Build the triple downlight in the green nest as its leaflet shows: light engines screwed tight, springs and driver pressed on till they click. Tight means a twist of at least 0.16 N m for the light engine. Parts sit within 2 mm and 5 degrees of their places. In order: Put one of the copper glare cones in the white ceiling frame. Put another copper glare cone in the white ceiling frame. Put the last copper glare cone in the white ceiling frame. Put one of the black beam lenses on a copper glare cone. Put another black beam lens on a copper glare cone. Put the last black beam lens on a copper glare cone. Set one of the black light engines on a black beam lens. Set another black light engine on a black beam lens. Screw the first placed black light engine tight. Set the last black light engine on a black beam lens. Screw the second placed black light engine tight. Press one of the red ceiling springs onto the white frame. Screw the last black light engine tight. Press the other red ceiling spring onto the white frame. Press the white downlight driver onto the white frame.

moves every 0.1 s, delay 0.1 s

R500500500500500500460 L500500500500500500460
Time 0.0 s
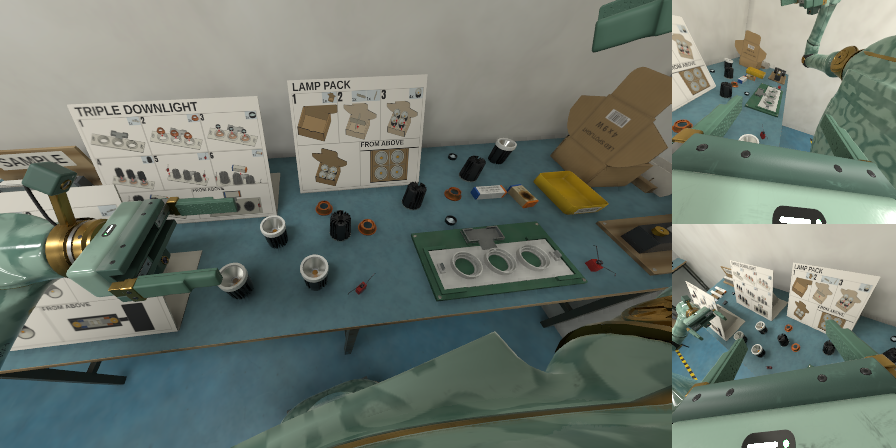C552 R562517320431550552563505578110e630554283 L468560292598506517517488402110e388591224

R498502501500500500460 L499501501497499503460
R494506504500500500460 L497502504491497508460
R490511507499500499488 L495503506487495511500
R487515510 L494504507487494512500
R484519512499500498500 L494504507487493512500
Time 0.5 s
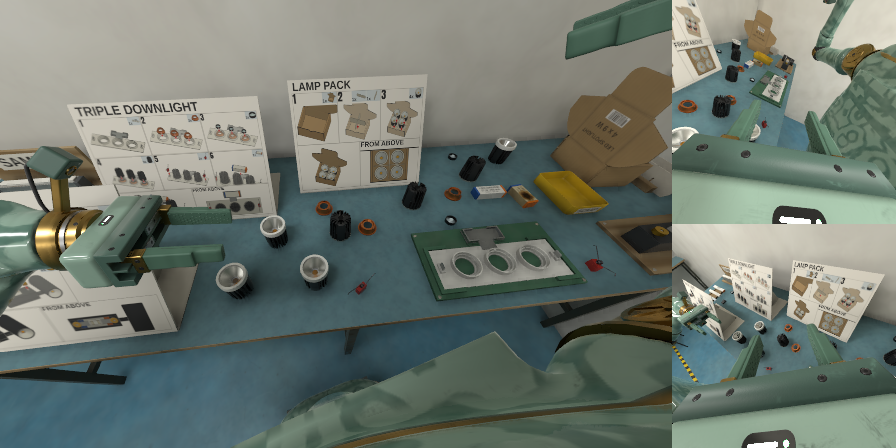C552 R559520323432551552563505578063e630555283 L467562294596521520524477406062e384585227

R481522514499501498500 L494504507487492511500
R479524515499501498500 L493504507488492511500
R478525515498500498500 L493504508489491511500
R478524516498500498500 L493503509489490511500
R479525516499501498500 L493503509489490511500
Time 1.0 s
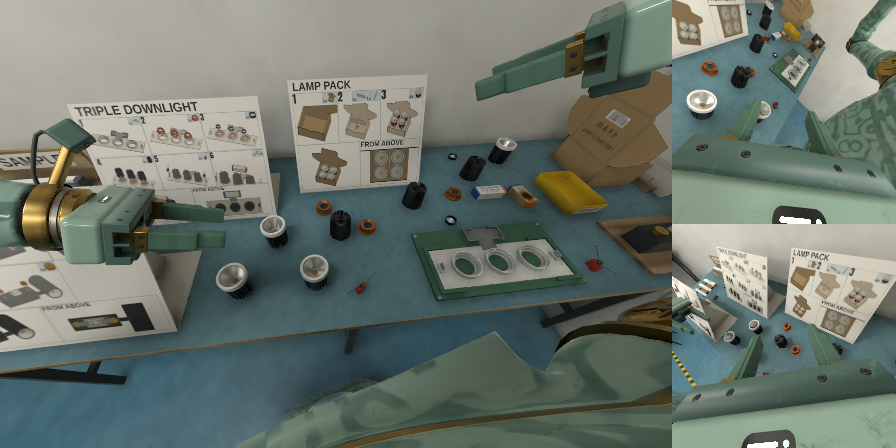C552 R548534331434556551563505577063e629556284 L463564299585546526545463419062e379575232

R478525516499501498500 L493503509490489510500
R477524516498501498500 L493503509491488510500
R477524516498501497500 L493503509491488510500
R479524516498501497500e502424491 L492503509491487510500
R480525516498501497500 L492503509492487510500
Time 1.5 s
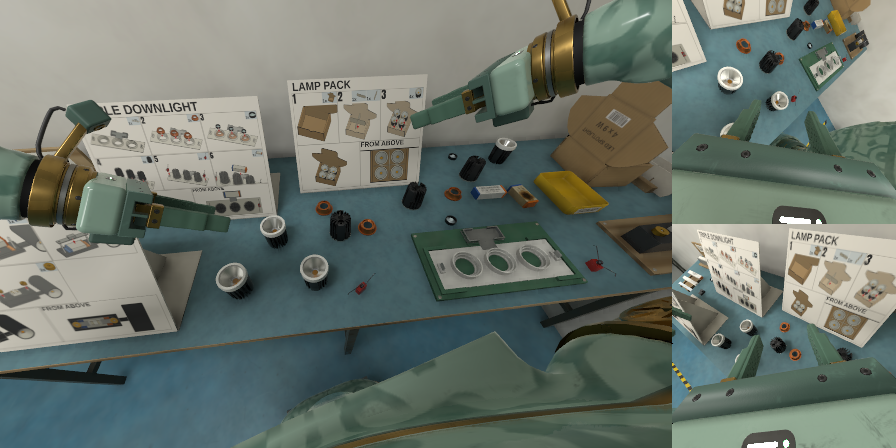C552 R536548340438561550565504576063e631541283 L459566304568566532568460439062e378565240

R477525516497501496500 L492502509493486510500
R476525516496501495500 L492502510494486510500
R475524515495501494500 L492502510494485509500
R475523514495502493500 L493502509495485509500
R474523513495502492500 L493502508496485509500
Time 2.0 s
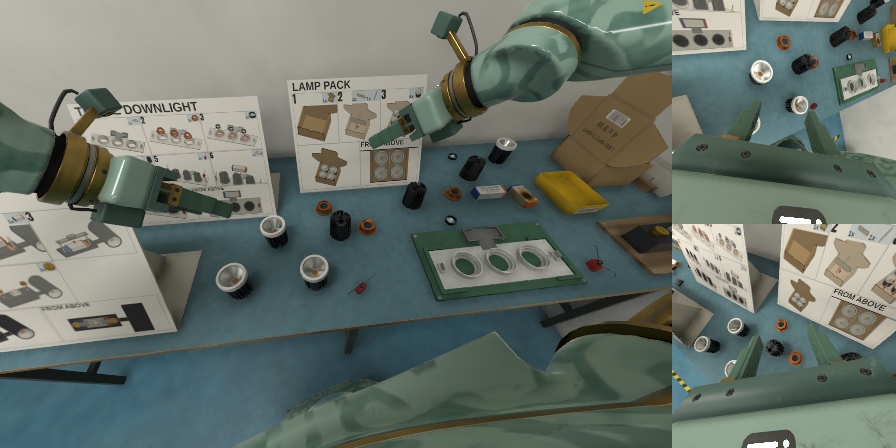C552 R523562349447571546567503574063e617505291 L455568310545581538588467466062e379556248

R474523514495502493500e458487531 L492501507497484509500
R474522515496501495500e462496529 L492501507498484508500
R476522514497501496500e466504527 L493501507498484508500
R476521514498501496500e472513527 L493500507499484508500
R479518513498501497500e478518524 L493500506500484508500
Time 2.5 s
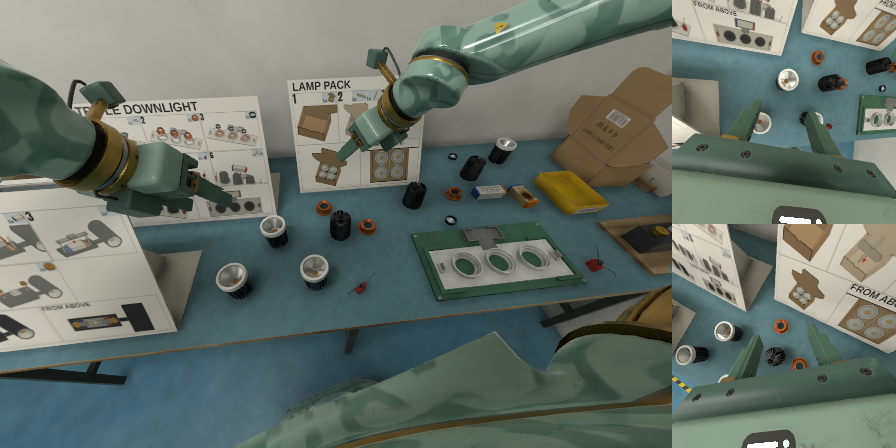C552 R509576357457581541570501572063e595499307 L451569314519588543598481496062e382548255

R483515511498501498500e483516518 L493500505501483508500
R487511508e487514513 L493500504502483508500
R490508506500500499500e491511510 L493500504503484508500e508478510
R494504503e494507506 L493499504504484508500e509471508
L493498503504484508500e510469508
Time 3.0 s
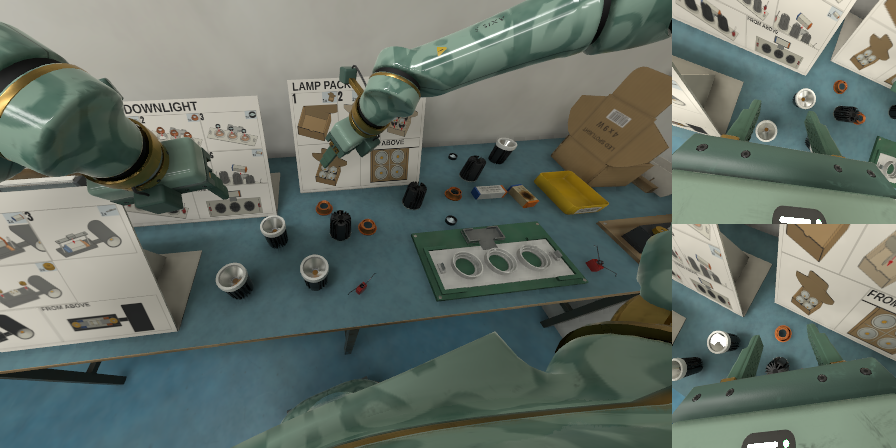C552 R502583362461583539570500571063e586507316 L447569317491588547596495527062e387538261

R500499500 L495499501503488505500e508476505
L498499500502495502500e504490502
hold
hold
hold
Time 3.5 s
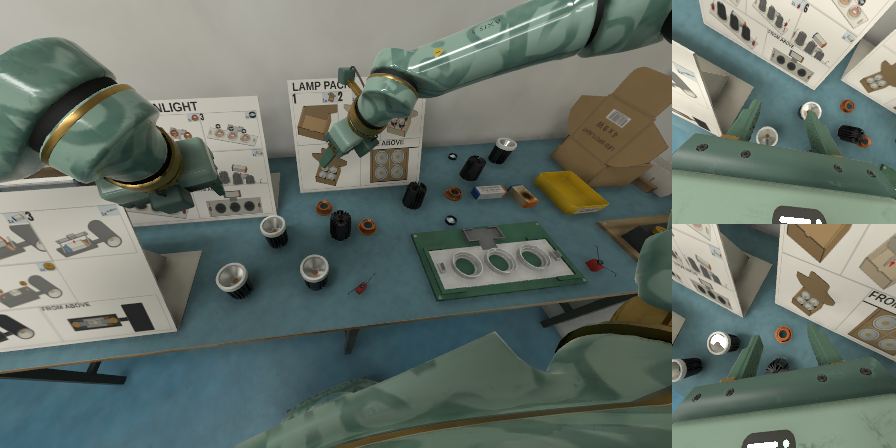C552 R501583362460583539570500571063e585508317 L445569318479585549591500541062e390529264

hold
hold
R500499499
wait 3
B499498496
B496492485
B492484470
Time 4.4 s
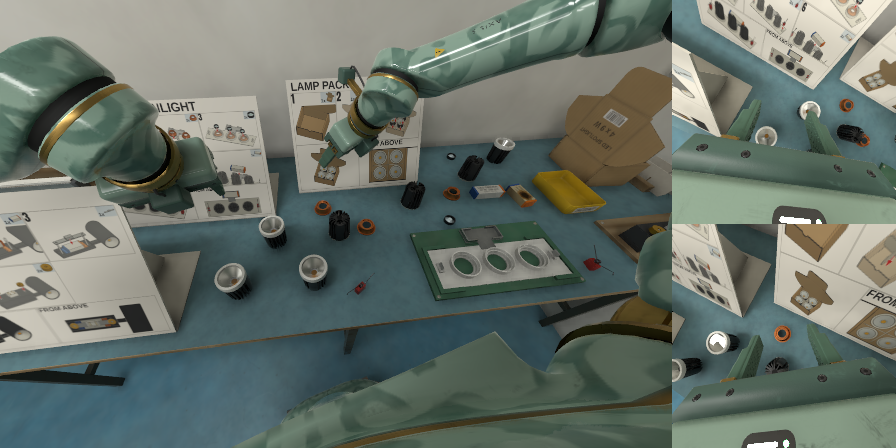C552 R501583362461583539570500571063e585508317 L445569318479585549591499540062e390529263

B488476456
B485470445
B482466437
R501499499 B481464431
B480463429
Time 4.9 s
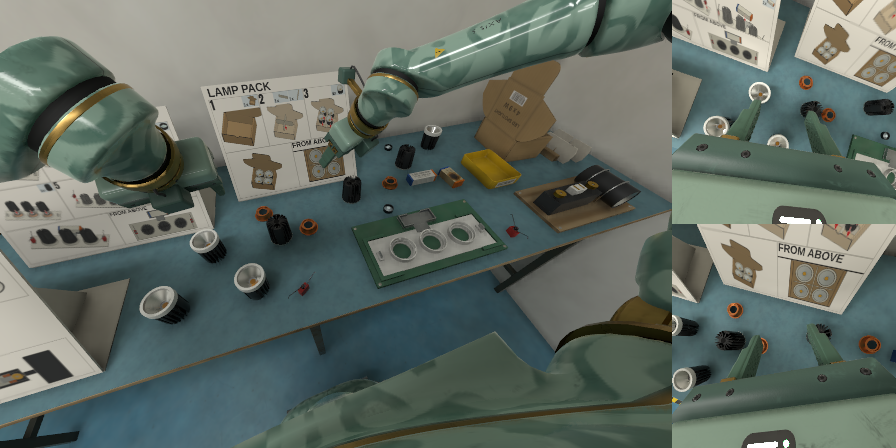C552 R501583362461583539570500571063e580508319 L445569318479585549592500540062e386529260

B480463431
B482466437
B485471445
B488477457
B492484471
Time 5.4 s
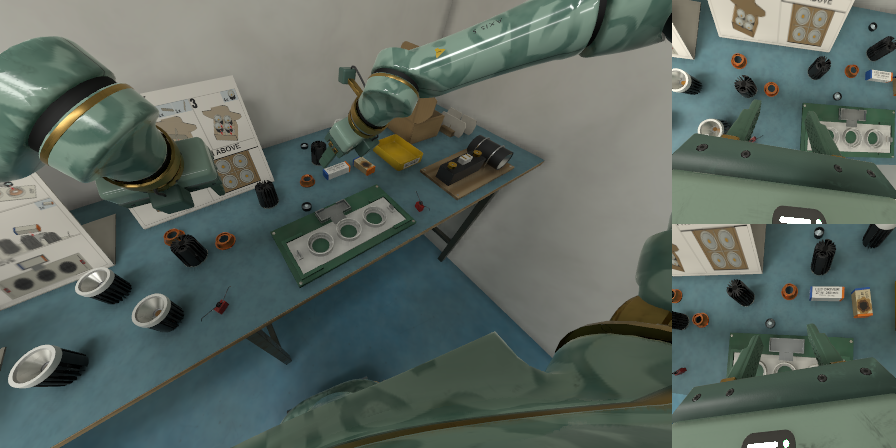C552 R501583362460583539570500571063e582508318 L445569318478585549591500540062e387529262

B496492485
hold
hold
hold
hold
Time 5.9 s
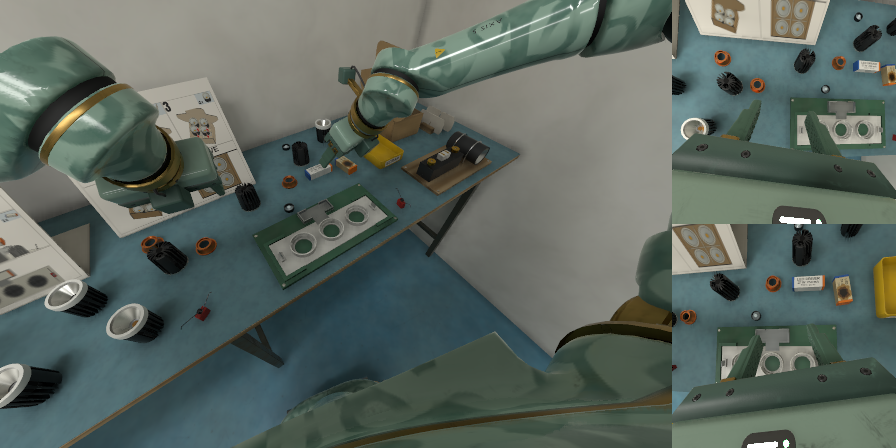C552 R501583362460583539570500571063e586508317 L445569318479585549591500540062e390529264

hold
hold
R509501497500501500500
R521503494500502500500
R533506492500503500500
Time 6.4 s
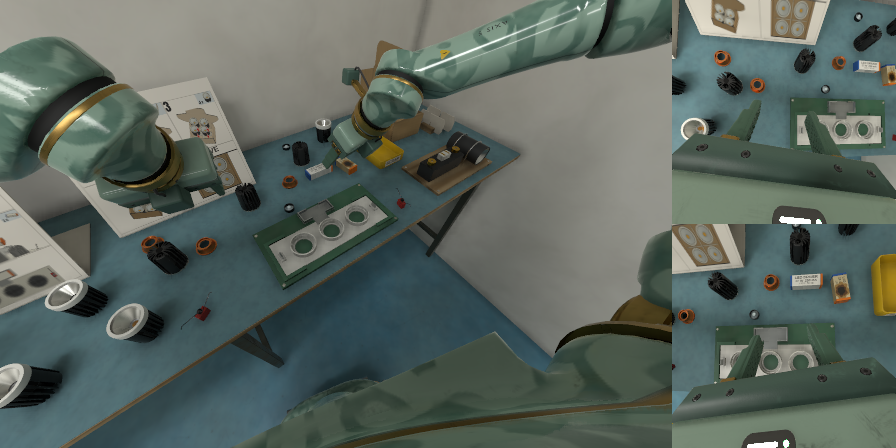C552 R504583361461583540571500570063e587508316 L445569318479585549591500540062e390529264

R541508490500503500500
R547508488500504500500
R550509488500505499500
R552510487500505499500
R553510487500505500500
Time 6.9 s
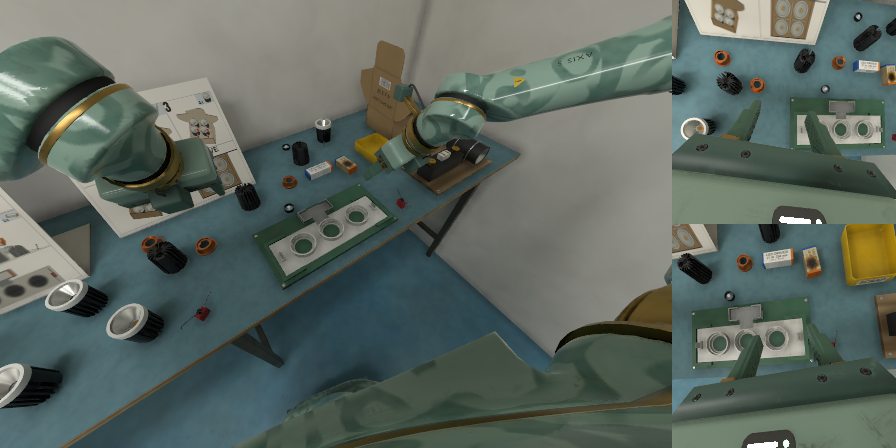C552 R529588355464583543576500565063e607513306 L445569318479585549592500540062e390529264

R553510487499505500500
R553510487499505499500e543558455
R547509488500504499500
R543509489500504499500e519589453
R541510489500504499500e507570455
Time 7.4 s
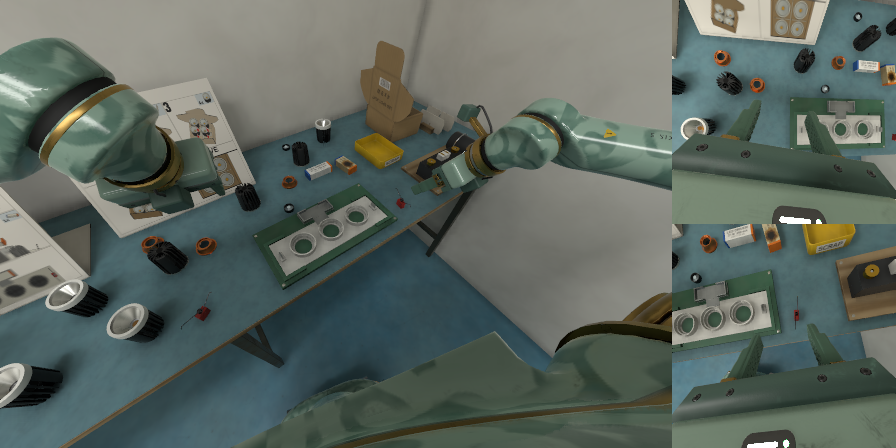C552 R556593349467583546581500559063e631542283 L445569318479585549592500540062e389529264

R543510489499504499500
R537507490499504499500
R528505493500503499500
R517503496500502499500
R507501499
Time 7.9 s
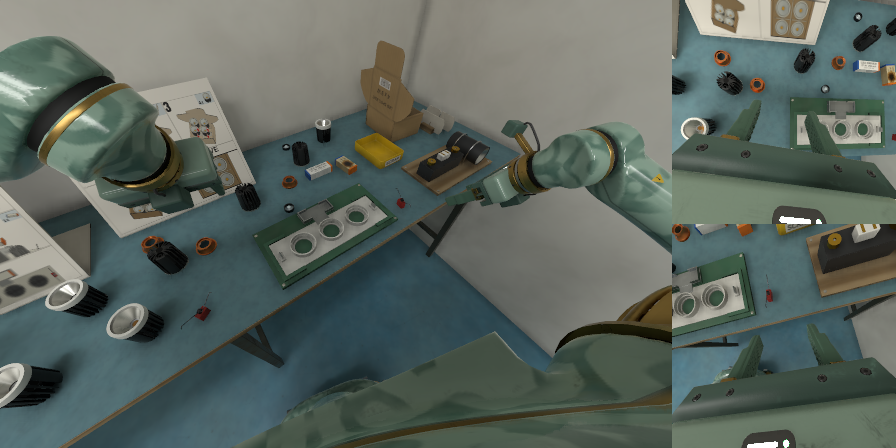C552 R574597344470583547584500554063e633567262 L445569318479585549592500540062e390529264

hold
hold
hold
Re503492500
Re506483500
Re506479501
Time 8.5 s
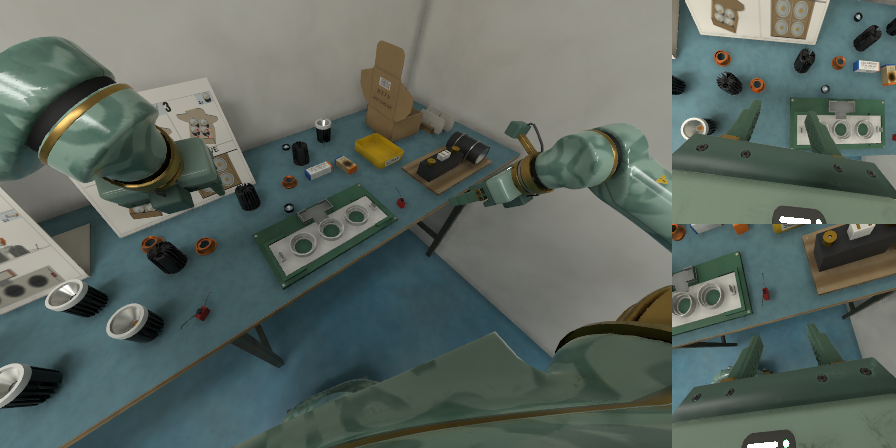C552 R575597344470583547585500553063e633566261 L445569318479585549591500540062e390529264

Re506479500
Re505478501
Re504478502
Re503480502
Re502483502
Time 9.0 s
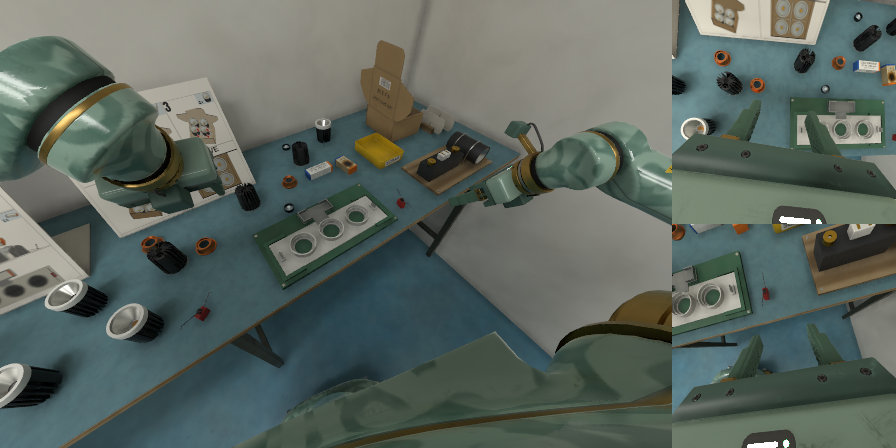C552 R575597344470583547585500553063e636554261 L445569318479585549591500540062e390529264

Re502484502
hold
hold
hold
hold
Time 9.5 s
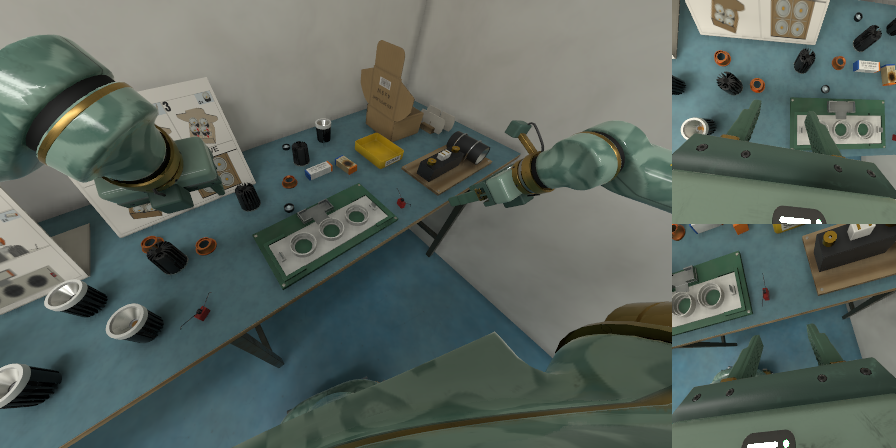C552 R575597344470583547585500553063e637548261 L445569318479585549591500540062e390529264

hold
Re499508499
Re498517498
Re497524497
Re495525499
Re494526499
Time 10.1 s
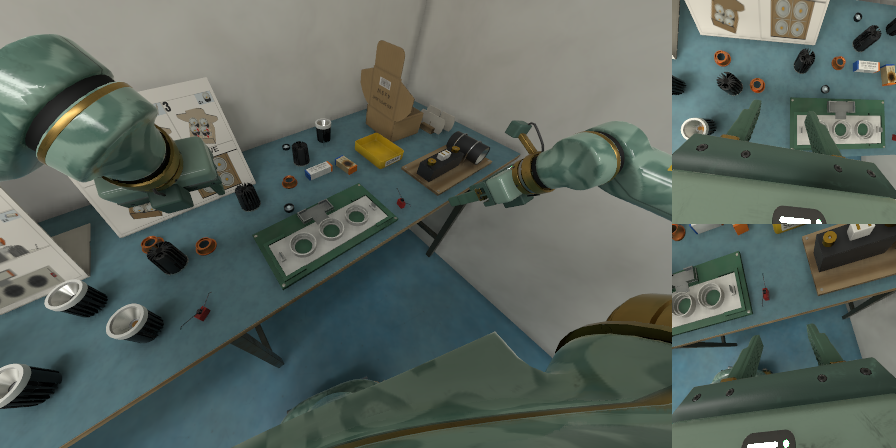C552 R575597344470583547585500553063e636555261 L445569318479585549592500540062e390529264

Re493527499
Re491529500
Re489531500
Re486531502
Re485531503
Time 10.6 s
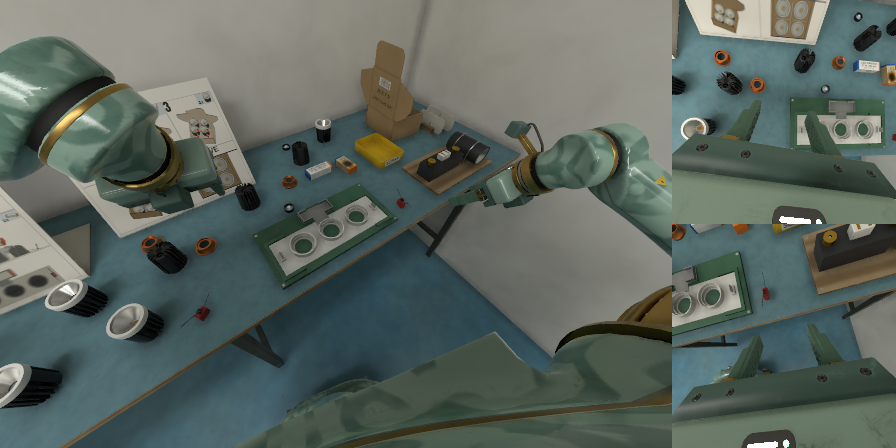C552 R575597344470583547585500553063e632570261 L445569318479585549591500540062e390529264

Re483531504
Re481530505
Re484522504
hold
hold
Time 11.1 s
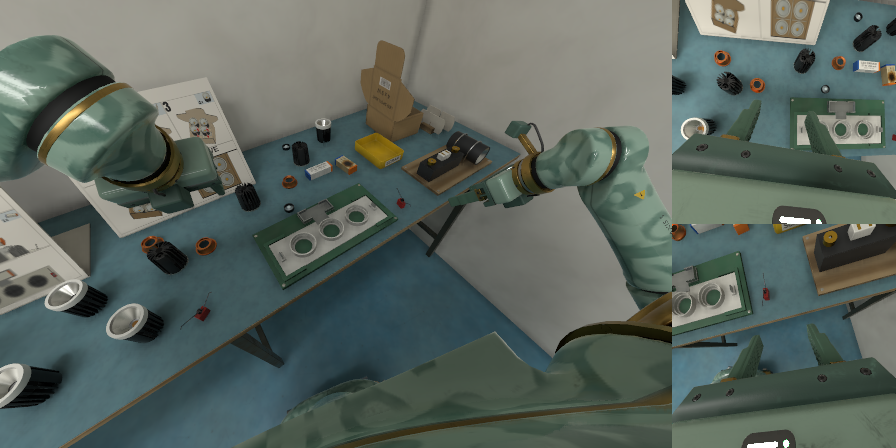C552 R575597344470583547585500553063e622586263 L445569318479585549591500540062e390529264

hold
R491501504 L497504501499495499500e500497500
R481503510e502492516 L493508502498490498500e502494501
R470504516501501500500e504485525 L490509503498488498500e502494501
R461505519e501483534 L490510503498488498500e502495501
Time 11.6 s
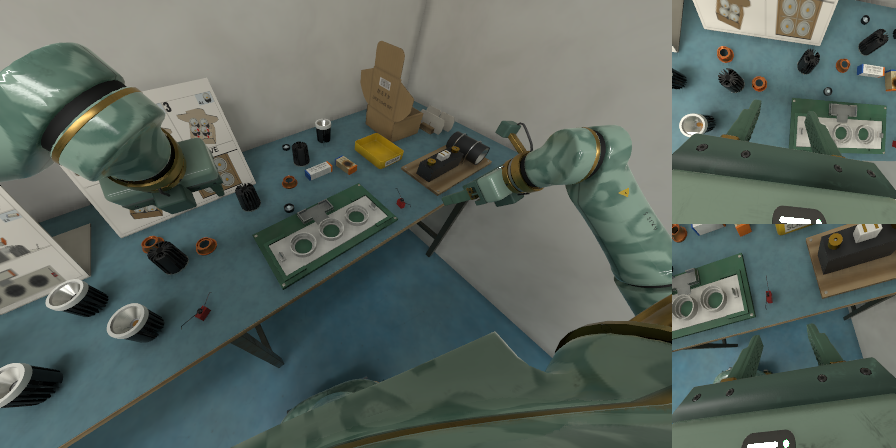C552 R571598346470583547585500553063e622585266 L443571319476586546588499547062e390528264

R455506521501500501500e495484540 L489512504498487498500e502499502
R452507522501501502500e484494542 L487513505498487499500
R450506521502501502500e476501542 L486515505498487499500e501504502
R448504519e472501541 L486516505499487499500e502501502
R447503518502500502500e468499539 L486517506499488499500
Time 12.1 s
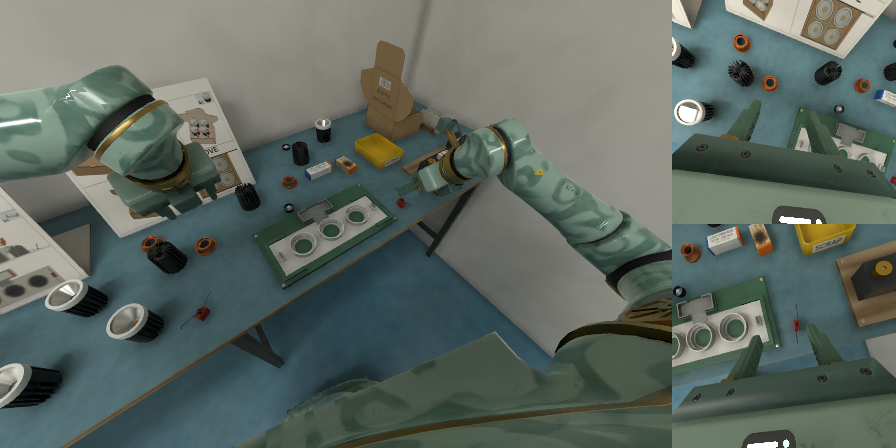C552 R546602357471582549586499552063e617579288 L437578321469588535574499567062e391528265

R447503518e466497537 L486517506499488500500
R447503517e466491537 L486519506499487500500e503506504
R447502517501501501500e465484536 L486520506500487500500e504503505
R447501517502501501500e463483533 L487519506500487501500
R447501517e459486529 L488519505500487501500
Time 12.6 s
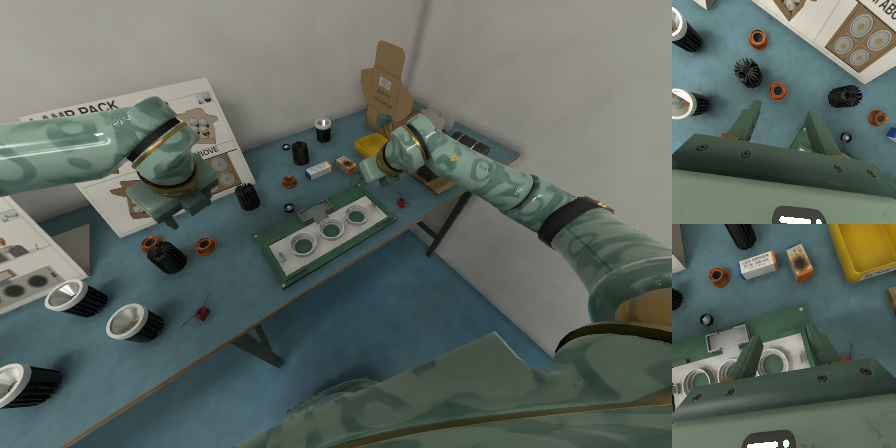C552 R517604367471581551586499551063e598575310 L429589325462589525555500584062e393530267

R447502517501500502500e456488524 L490520505500488501500e507508507
R447502517e454486521 L492520505500488501500e509504508
R448502517501500501500e452483519 L494518504501487502500e510505509
R449502518501501501500e451481515 L495518502501487502500e511505509
R452502517e453480511 L496517502501488502500e511504509
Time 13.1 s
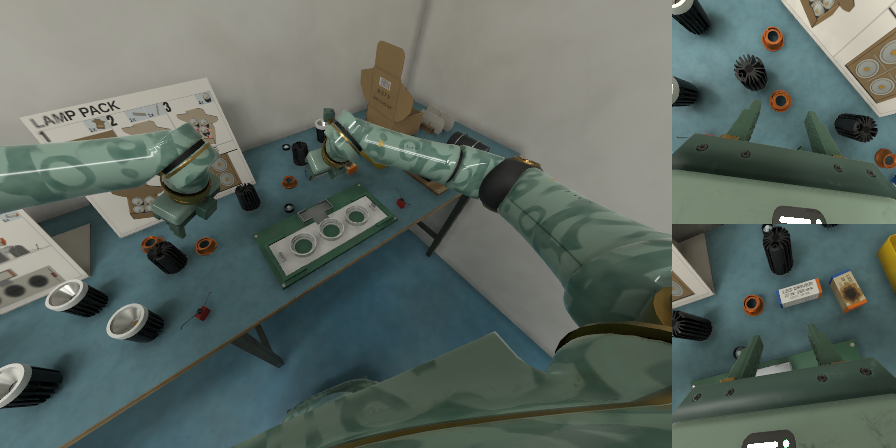C552 R489606377470580552586499550063e573567323 L424600328455588515532501595062e397534271

R457503514502500501500e457481506 L498515501501488502500e512506509
R468503511502500502500e467486502 L499512500501489503500
R479502508e477491500 L500509499501491503500
R490501503e488495501 L501505499501495501500
Re497499501
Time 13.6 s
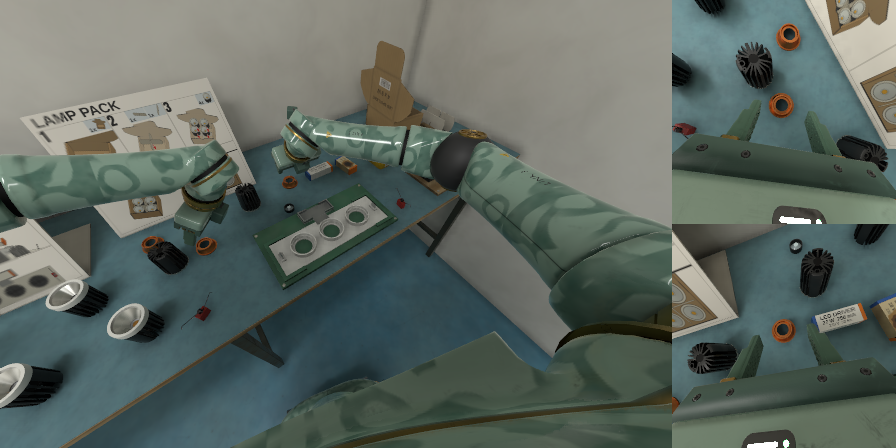C552 R469609385469578554587500550063e552558326 L422608329449586505511501599062e403538276

R499499499 L500499500500500500500
hold
hold
hold
hold
L501499499
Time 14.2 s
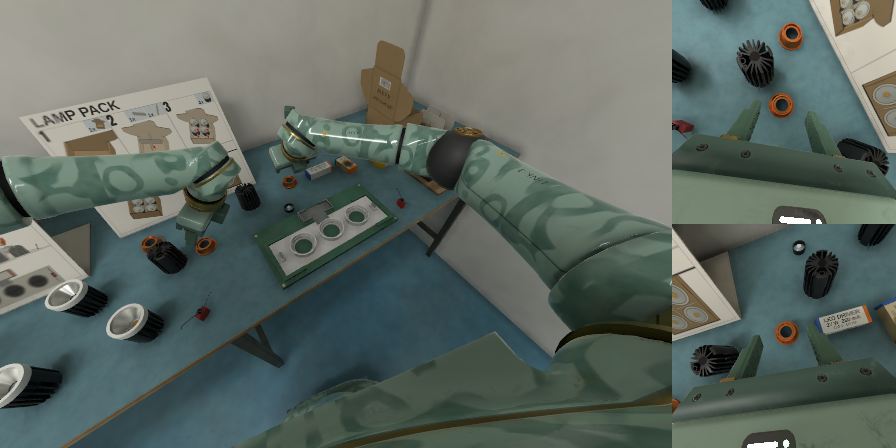C552 R468608385469578554587500550063e551558326 L422608329449586505509500600062e404538276

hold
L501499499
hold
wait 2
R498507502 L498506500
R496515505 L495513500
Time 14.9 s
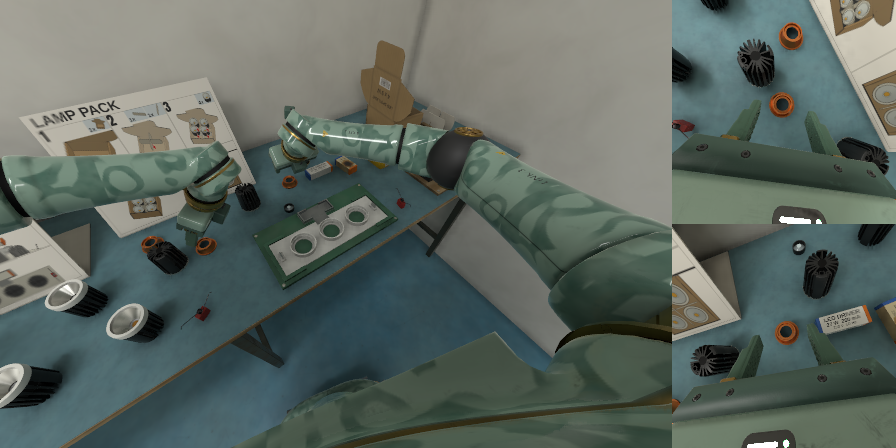C552 R468608386469578554587500550063e551558326 L423608329449586505509500600062e404538276

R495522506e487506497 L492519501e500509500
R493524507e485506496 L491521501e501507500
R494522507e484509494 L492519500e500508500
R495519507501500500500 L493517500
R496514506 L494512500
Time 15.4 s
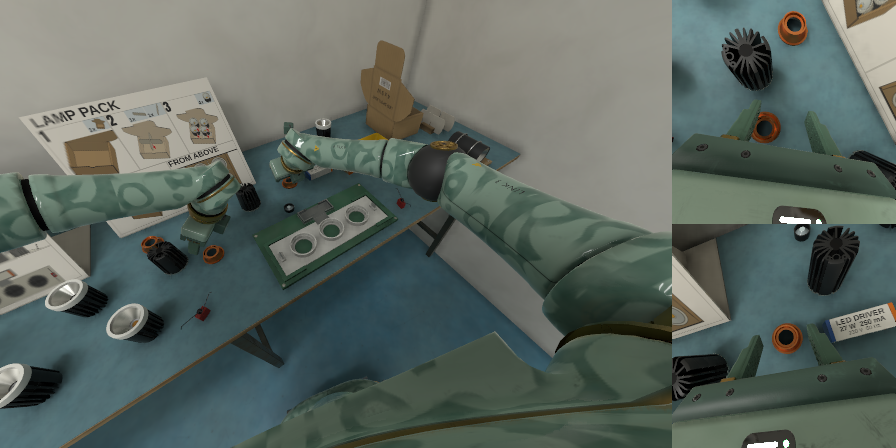C552 R465621389469578554587500550063e543562324 L418619329449586504509500600062e404543276

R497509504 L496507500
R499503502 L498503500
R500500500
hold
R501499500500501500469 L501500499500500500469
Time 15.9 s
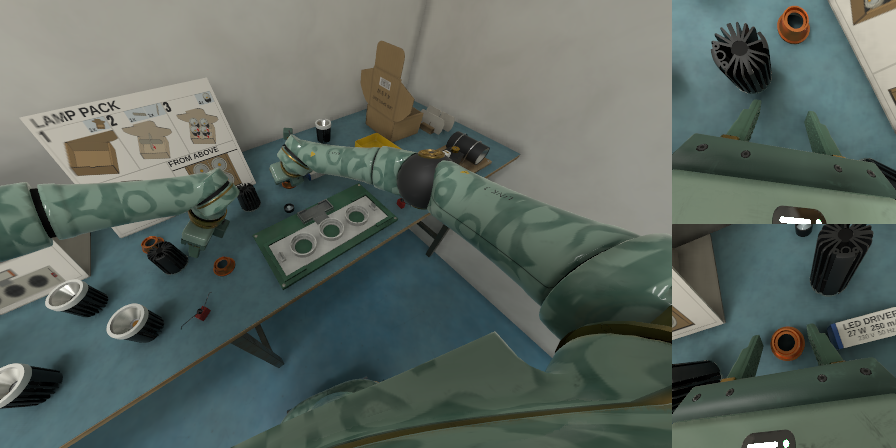C552 R463625391469578555587500550063e539565322 L417622330449586505509500600062e403545276

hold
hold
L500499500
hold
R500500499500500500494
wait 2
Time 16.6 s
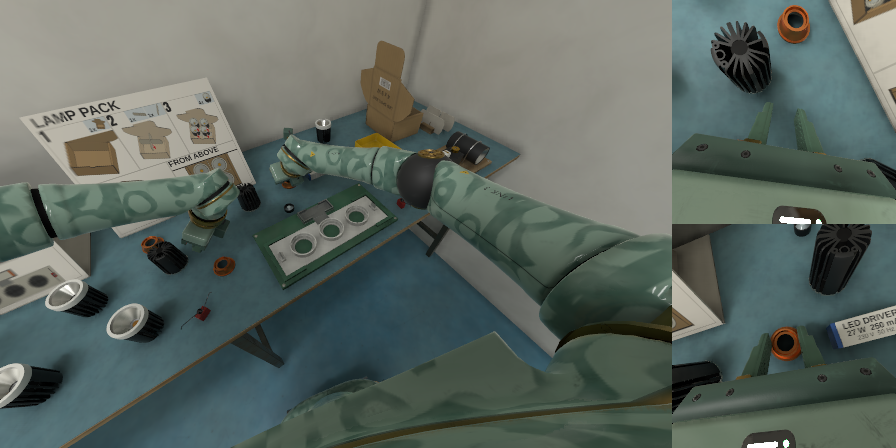C552 R464625391469578555587500549037e539565322 L417622330449586504509500600031e403546276

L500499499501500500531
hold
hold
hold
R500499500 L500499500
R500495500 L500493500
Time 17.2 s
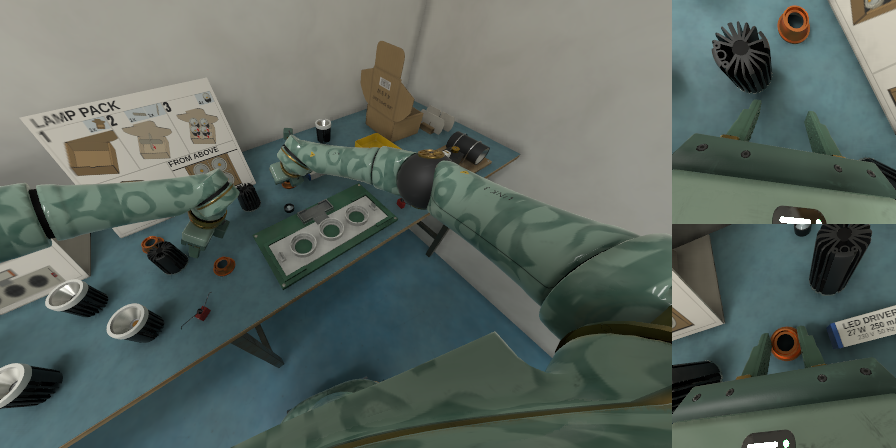C552 R464625391469578555587500549037e539565322 L417622330449586505509500600062e403546275

R501490499 L502487499499502499500
R504485497500499500500 L506488496498508497500
R508483494 L511491493497514496500
R516481491 L514493491497516495500
R523481488499500499500 L515494490497517495500
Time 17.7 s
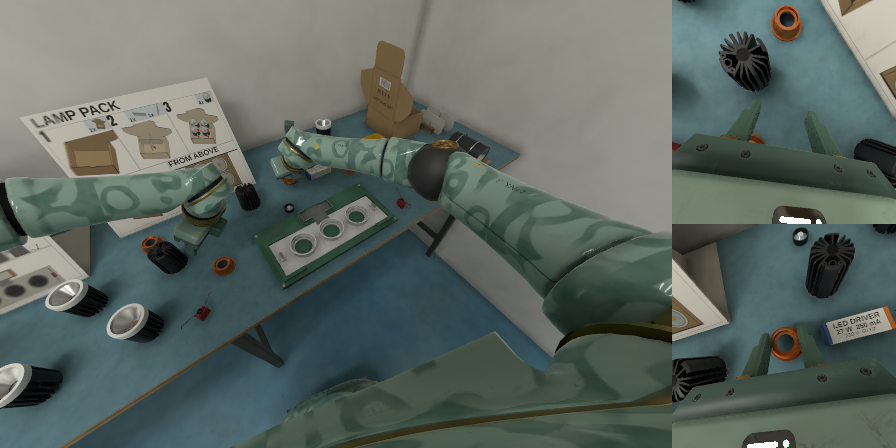C552 R466618390469578555587500550037e544562324 L420617328454588510524502597062e400542274

R528483486498499499500 L514494490497518495500
R532485486 L513495491497517496500
R535488487498499499500 L511496491498517496500
R536491489498499499500 L510497491499518496500
R537493491498499499500 L507497492499518497500
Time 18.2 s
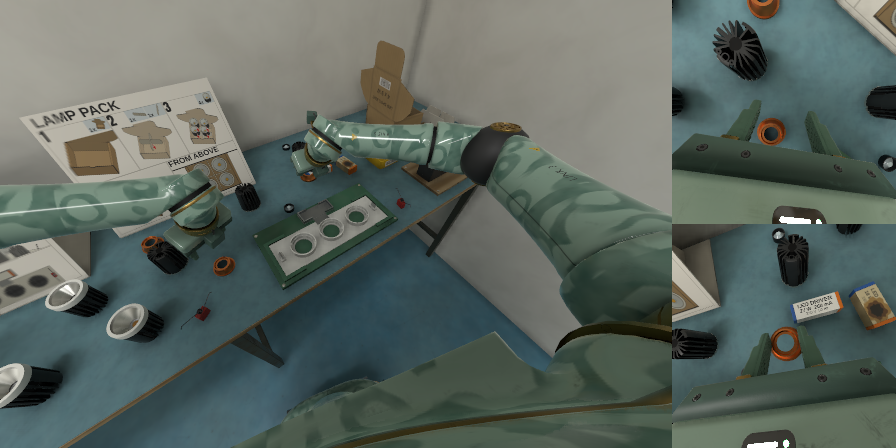C552 R483610383469579553586500551037e564556327 L427615323466592519555503583062e394539269

R538494493498499499500 L506497493500518497500
R537494495498499499500 L504497493500518497500
R534493495498499499500 L502497494500518498500
R529493496 L501497494501517498500
R523494496499499499500 L500497494502518498500
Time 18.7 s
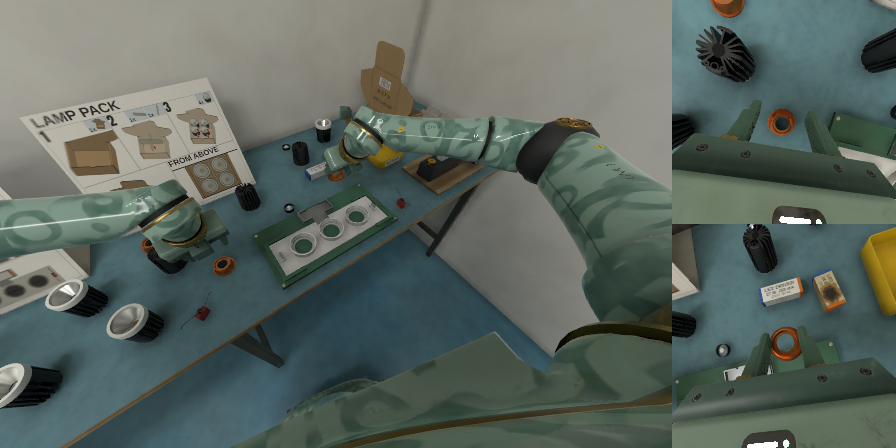C552 R503606379470581550585500552037e584553324 L429613319479593529581500559062e388538262

R517494497499499499500 L500497494502518499500
R511495497 L500497494502518500500
R506497499 L501497494503518500500
R502499500 L502497494504517500500
L503498493504517500500e490496485
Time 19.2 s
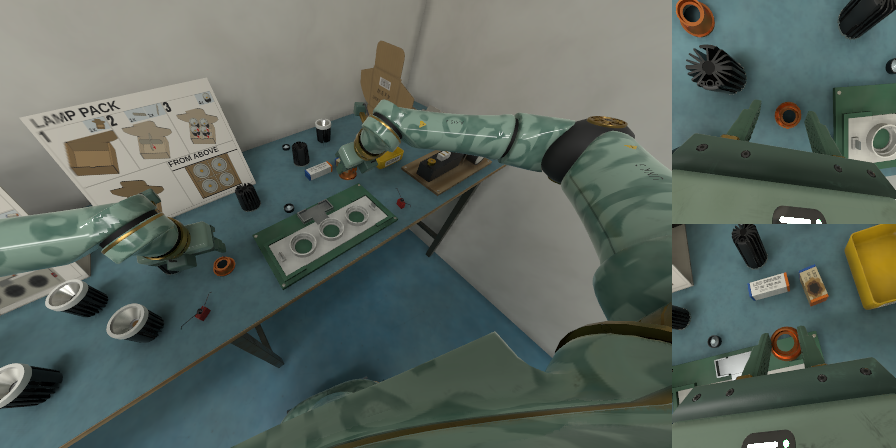C552 R509604378470582549585500553037e591551321 L430612316491592539596497528062e381538254

L504498493504518500500
L505498493505518501500
L506499493505517501500
L506501494506517501500
L505502495506516502500
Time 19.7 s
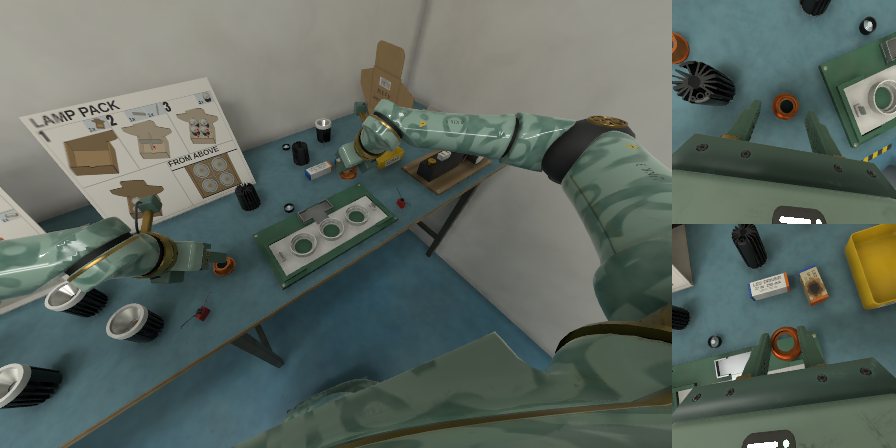C552 R509604378470582549585500553037e591551321 L432611313504588548600498494062e376537246

L503501496503509501500
L501500499501503500500
hold
hold
L501505502
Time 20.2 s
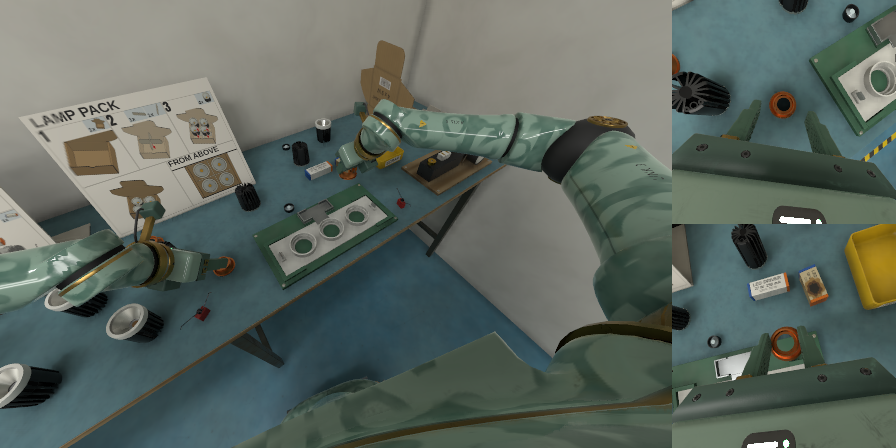C552 R509604378470582549585500553037e591551321 L433612312509586551598500482062e375538242

L503510505
L503513508
L503515508501500500500
L502515507
L501513506e505506508
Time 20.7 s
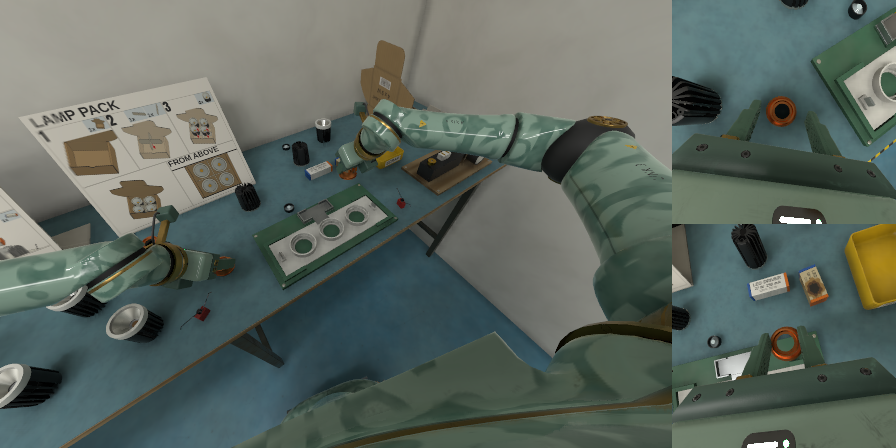C552 R509604378470582549585500553037e591551321 L435618315509585551598500482062e376542246

L501509505
L501505503
L501502501
hold
hold
L500500499500500500469
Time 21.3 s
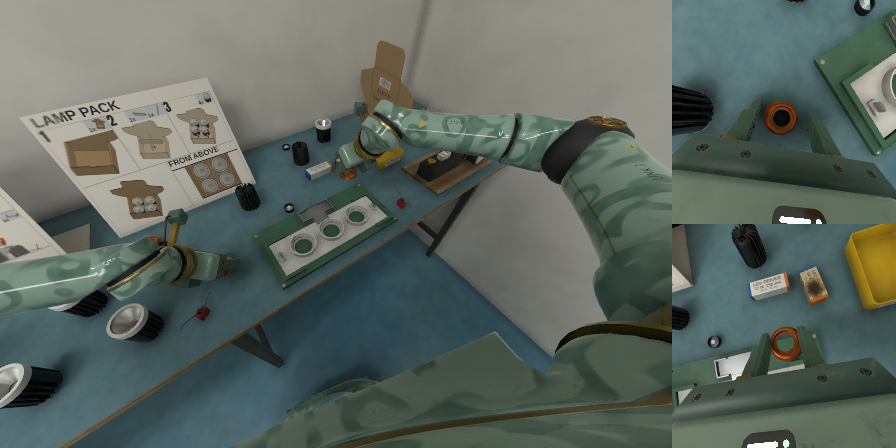C552 R509604378470582549585500553037e591551321 L435622317509585552598500482062e378545249

hold
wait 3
L500499500500500500494
hold
hold
L501493500
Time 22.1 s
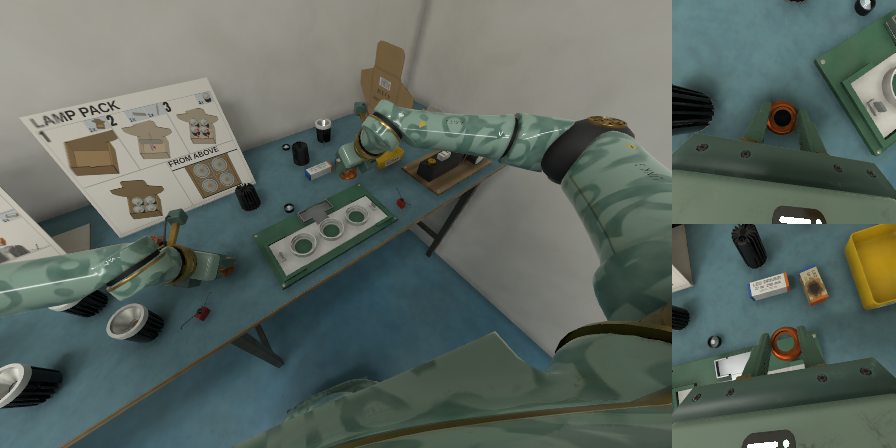C552 R509604378470582549585500553037e591551321 L435622317509585551598500482036e378545249

L503485501
L513480504
L525478508500501501500
L536480514500502501500e521487531
L544483518e528489537
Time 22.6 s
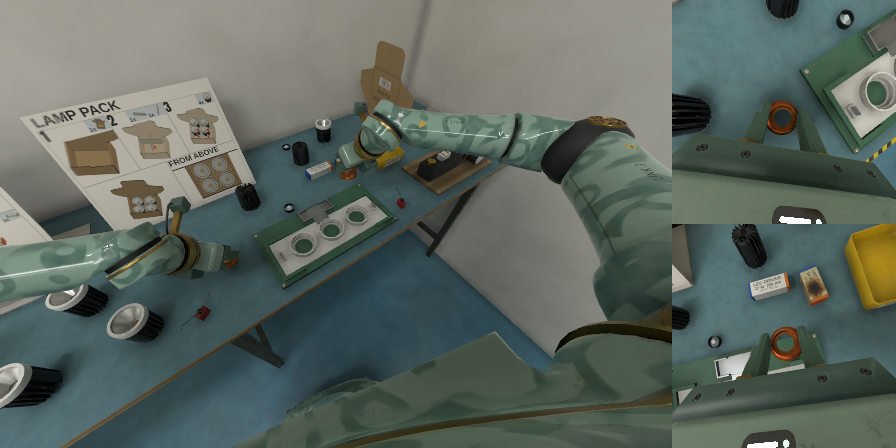C552 R509604378470582549585499553037e591551321 L441615319509585552598501481036e380541253

L548488520500502500500e533495538
L549493520e536500536
L549498521500502500500e538503533
L549500521501502500500e541504530
L549500521501502500500e541505526
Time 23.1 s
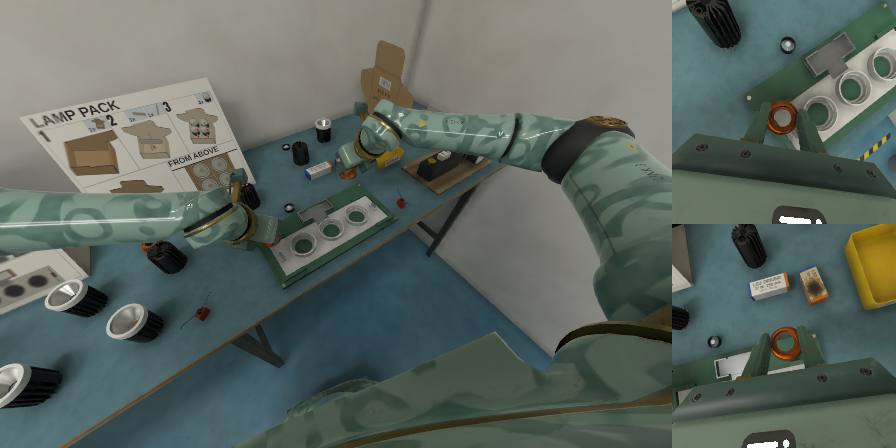C552 R509604378470582549585500553037e591551321 L467609330510586550598501478036e399538273

L548501520e543506523
L544502519501502500500
L538502516
L528503511501502499500
R500499499 L518504508
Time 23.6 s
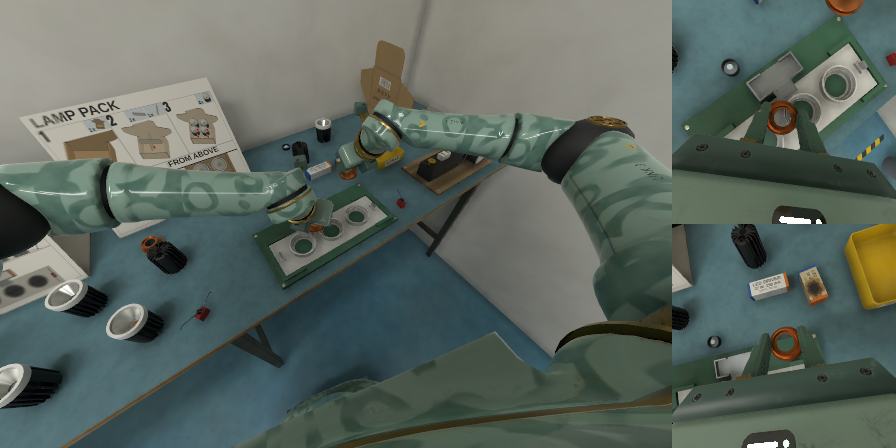C552 R509604378470582549585500553037e591551321 L492610341512586550597501475036e422542285

L509502504
hold
hold
hold
hold
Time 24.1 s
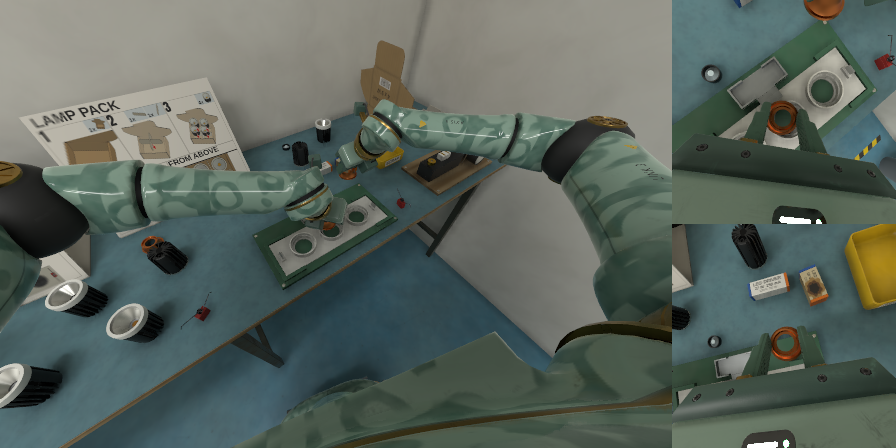C552 R509604378470582549585500553037e591551321 L497612343513585551597501474036e427544286

hold
L504502498
L508504497499500500500
L508507498
L505508498500500499500
L502507498
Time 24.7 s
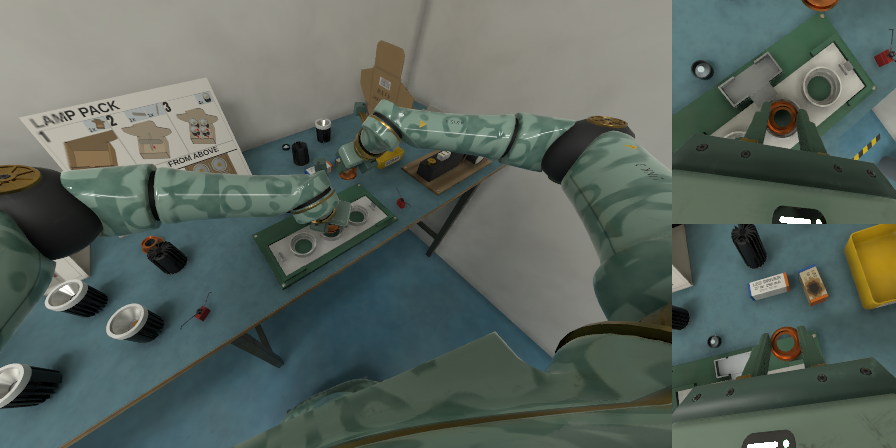C552 R509604378470582549585500553037e591551321 L499614342513586550597500474036e429545287

L500506499
L500506500
L501506499
L500505499
L500504500
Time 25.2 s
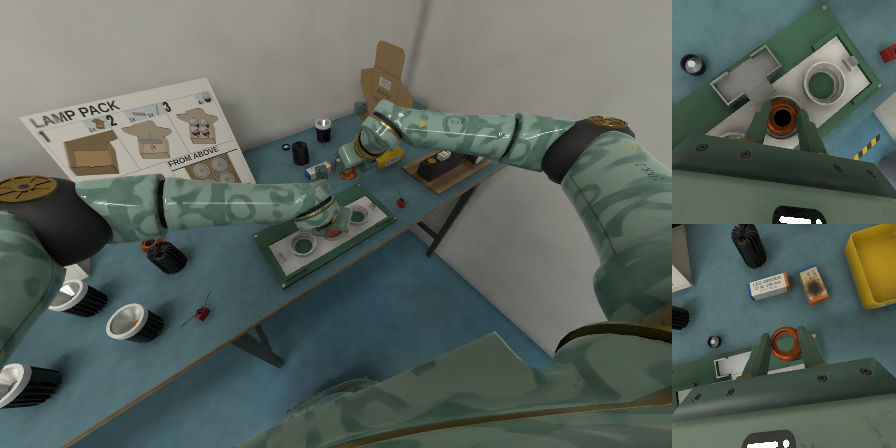C552 R509604378470582549585500553037e591551321 L500618342514586550597500474036e429548286

hold
hold
hold
L500499499500500500510
L500499499500500500507
hold
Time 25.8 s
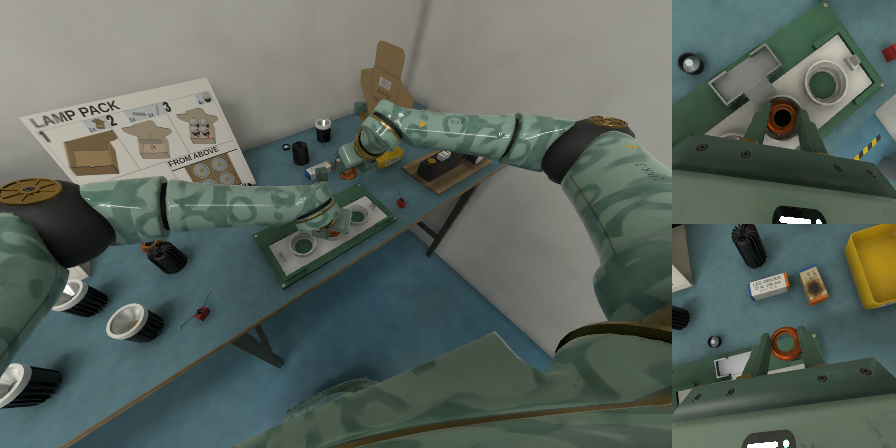C552 R509604378470582549585500553037e591551321 L500619342514585550597500474047e430549286

hold
R501500496500499500500 L499496500
R503502490500497501500 L499490500
R505504483500494501500e514499493 L492484497500500500519
R506506476501492501500e518499491 L480481494
